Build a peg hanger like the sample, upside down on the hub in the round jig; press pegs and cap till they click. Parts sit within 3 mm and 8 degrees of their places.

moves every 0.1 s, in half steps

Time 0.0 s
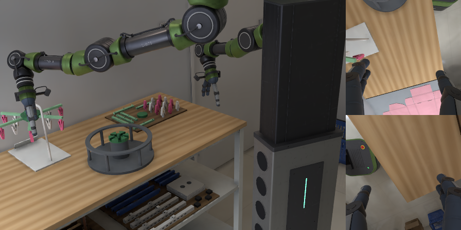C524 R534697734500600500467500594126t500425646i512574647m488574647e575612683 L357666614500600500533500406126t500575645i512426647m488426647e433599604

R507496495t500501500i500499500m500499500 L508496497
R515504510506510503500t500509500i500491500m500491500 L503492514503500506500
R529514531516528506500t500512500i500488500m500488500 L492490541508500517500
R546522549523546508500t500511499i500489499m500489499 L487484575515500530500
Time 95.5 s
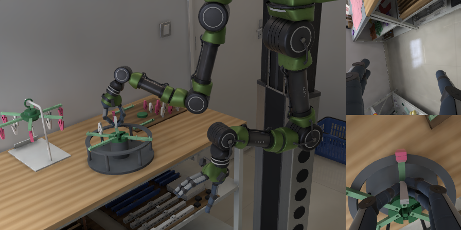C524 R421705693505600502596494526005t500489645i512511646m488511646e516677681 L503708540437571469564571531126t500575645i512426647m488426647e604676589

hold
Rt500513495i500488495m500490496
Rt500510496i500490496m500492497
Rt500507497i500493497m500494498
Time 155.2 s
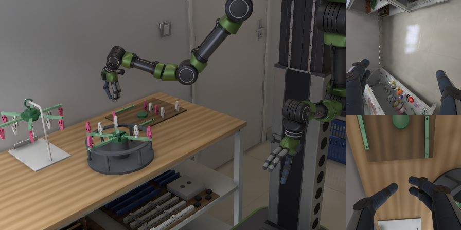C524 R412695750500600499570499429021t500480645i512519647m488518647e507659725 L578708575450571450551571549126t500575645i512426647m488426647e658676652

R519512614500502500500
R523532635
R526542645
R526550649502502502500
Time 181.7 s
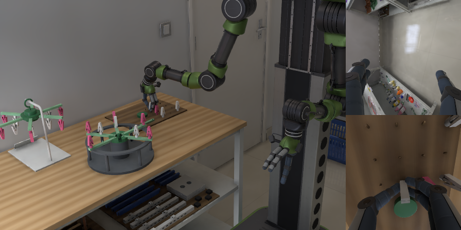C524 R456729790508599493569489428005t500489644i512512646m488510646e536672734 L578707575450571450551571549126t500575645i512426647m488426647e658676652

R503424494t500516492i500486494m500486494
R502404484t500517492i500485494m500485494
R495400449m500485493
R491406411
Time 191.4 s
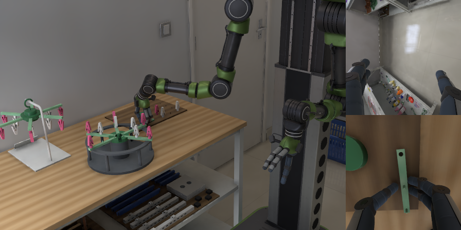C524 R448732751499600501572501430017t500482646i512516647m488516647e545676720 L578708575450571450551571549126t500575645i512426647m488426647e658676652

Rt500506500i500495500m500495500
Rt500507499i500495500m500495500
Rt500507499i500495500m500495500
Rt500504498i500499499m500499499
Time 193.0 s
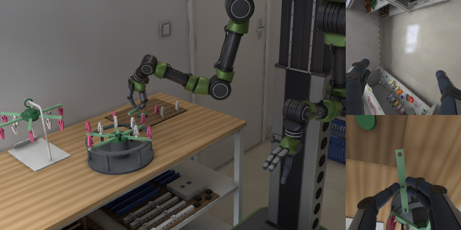C524 R444699726495600500587504450010t500486646i512513646m488513647e542676716 L578708575450571450551571549126t500575645i512426647m488426647e658676652

R483402366499460508500
R482422358499458508500
R479450345501454510500
R478470337501452510500
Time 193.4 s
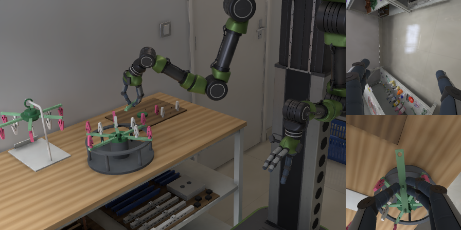C524 R440686705490600499595509470010t500486646i512513646m488513647e537674711 L578708575450571450551571549126t500575645i512426647m488426647e658676652

R478486333501450510500
R476494331501450512500
R478506333503450512500
R478520335503452512500
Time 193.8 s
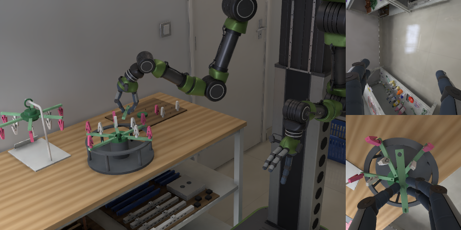C524 R436685678485599497599515497010t500486646i512513646m488513647e533673704 L578708575450571450551571549126t500575645i512426647m488426647e658676652

R480548349503456510500
R483576368503462510500
R487594402501470508500
R492596435501480506500
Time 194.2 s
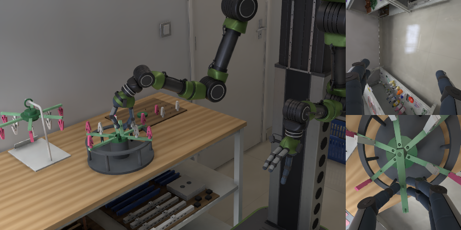C524 R433694656481598496596519519010t500486646i512513646m488513647e533672699 L578708575450571450551571549126t500575645i512426647m488426647e658676652

R497574466
R499548486
R500524498498498502500
R502510502
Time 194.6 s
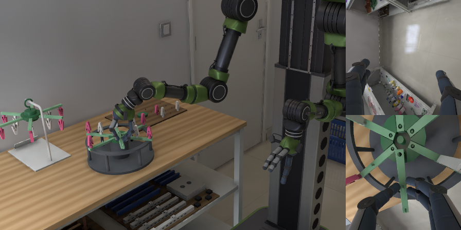C524 R432704651480598495595520524010t500486646i512513646m488513647e534672699 L578708575450571450551571549126t500575645i512426647m488426647e658676652

hold
hold
hold
R502504502500500498500
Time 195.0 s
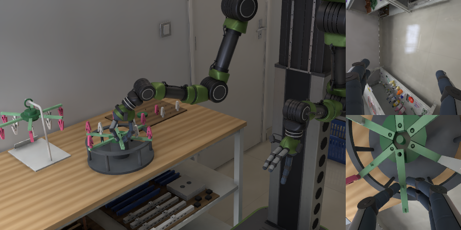C524 R432704652480598495595521524010t500486646i512513646m488513647e534672699 L578708575450571450551571549126t500575645i512426647m488426647e658676652

R502510502500498496500
R502514502
R502514500500500496500
R504508500500500498500
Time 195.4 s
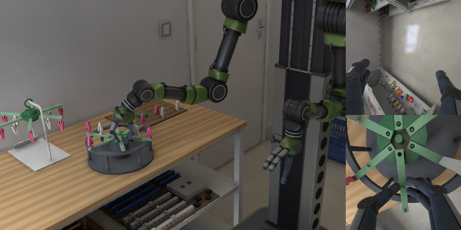C524 R432706652482598495595519525010t500486646i512513646m488513647e534672699 L578708575450571450551571549126t500575645i512426647m488426647e658676652

R504504500
R506500503
R506500503500500498500
R504500502503500492500
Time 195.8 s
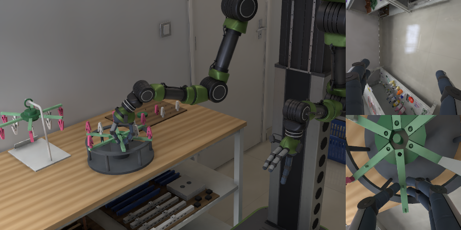C524 R433707652483598495595518524010t500486646i512513646m488513647e534672699 L578708575450571450551571549126t500575645i512426647m488426647e658676652

R500502500504500484500
R494504499506500475500
R492508499507500471500
R494508497507500473500
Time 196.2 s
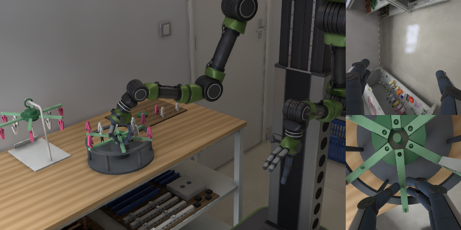C524 R432708652496600498597505525010t500486646i512513646m488513647e528669697 L578708575450571450551571549126t500575645i512426647m488426647e658676652

R498508500506500480500
R500506500503500488500
hold
hold
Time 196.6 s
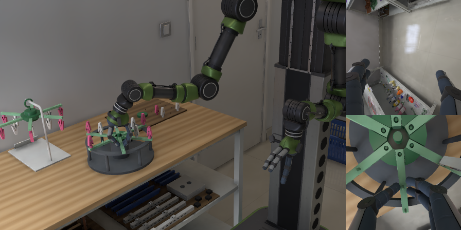C524 R432709652502600500597498525010t500486646i512513646m488512647e524667695 L578708575450571450551571549126t500575645i512426647m488426647e658676652

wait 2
R502498502t500503499i500497499m500497499
Rt500499500i500499500m500499500
R502496500t500498500i500502500m500502500
Rt500498500i500503500m500503500
R502498500t500497500i500504500m500504500
R502494500
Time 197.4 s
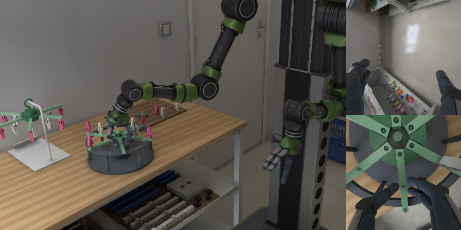C524 R432709652503600500597497525017t500482646i512516647m488516647e524667695 L578708575450571450551571549126t500575645i512426647m488426647e658676652

R502472502
R504446504m500501500
R508416519500506500500
R518400538500512500500
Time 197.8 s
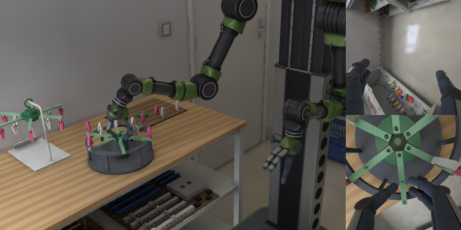C524 R432703652502600500597498524019t500481646i512517647m488517647e523666694 L578708575450571450551571549126t500575645i512426647m488426647e658676652

R531398569500522500500
R543408599498530500500
R556434626498540498500
R562458645498546498500
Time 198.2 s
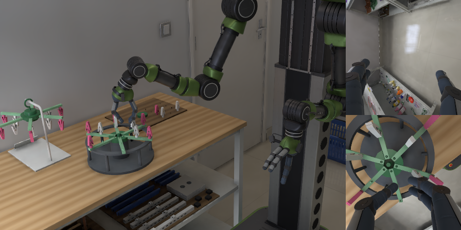C524 R439688668502600499600498507019t500481646i512517647m488517647e526669699 L578708575450571450551571549126t500575645i512426647m488426647e658676652

R567478655498550498500
R569488659500550498500
R571492660500552498500
R571496660500552496500
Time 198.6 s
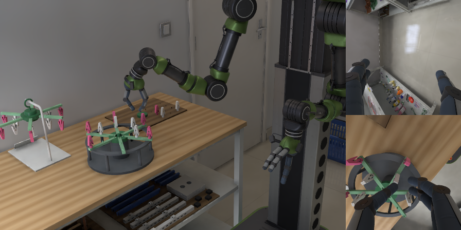C524 R449685693502600497598498480019t500481646i512517647m488517647e535674708 L578707575450571450551571549126t500575645i512426647m488426647e658676652

R571508660498552496500
R569520659498550496500
R569532659500550496500
R569538657500550498500
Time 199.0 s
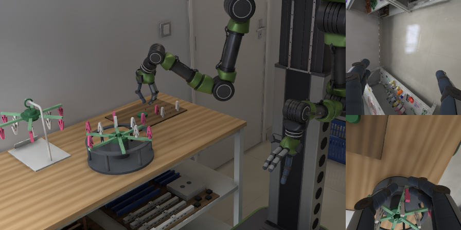C524 R459689717503600495589495454019t500481646i512517647m488517647e546677714 L578707575450571450551571549126t500575645i512426647m488426647e658676652

R569544655500550498500
R569546655500550498500
R568548653500548496500
R567548655500548496500
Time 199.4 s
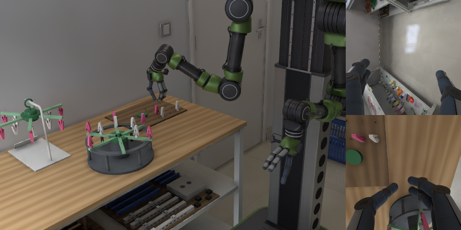C524 R468695738502600493576494435019t500481646i512517647m488517647e555678717 L578708575450571450551571549126t500575645i512426647m488426647e658676652

R567550655498548496500
R567550655500550496500
R568552653500550496500
R568552653500548496500
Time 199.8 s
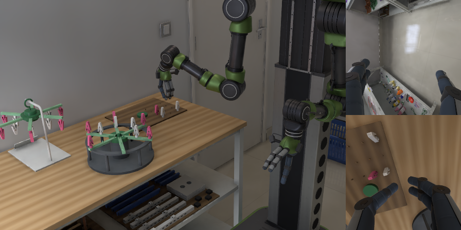C524 R480703765503600491553491416019t500481646i512517647m488517647e558678718 L578707575450571450551571549126t500575645i512426647m488426647e658676652

R566554651500548496500
R562556645500546496500
R553558620500538496500
R541558590500528496500
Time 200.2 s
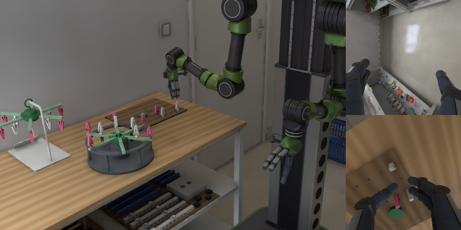C524 R488711785502599490534490407019t500481646i512517647m488517647e556678722 L578707575450571450551571549126t500575645i512426647m488426647e658676652

R527544555
R515524530502510498500
hold
R504502504502502500500
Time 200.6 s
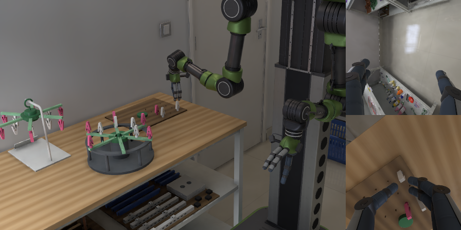C524 R491716792503599490526489404019t500481646i512517647m488517647e556678723 L578707575450571450551571549126t500575645i512426647m488426647e658676652

R502500500
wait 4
R500500498
hold
hold
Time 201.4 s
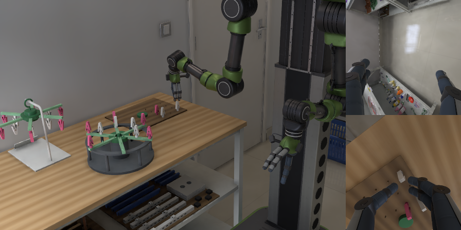C524 R491717792503599490527490404019t500481646i512517647m488517647e556678723 L578707575450571450551571549126t500575645i512426647m488426647e658676652

hold
R502520500
R502542500
R502560500
R502566500
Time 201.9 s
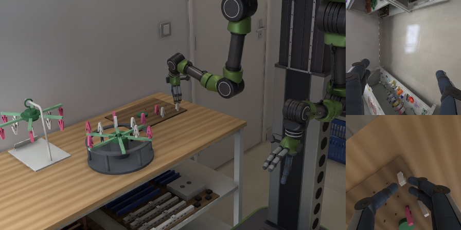C524 R491722792503599490527490404019t500481646i512517647m488517647e556678723 L578707575450571450551571549126t500575645i512426647m488426647e658676652

R502558500
R502546500
R502528500
hold
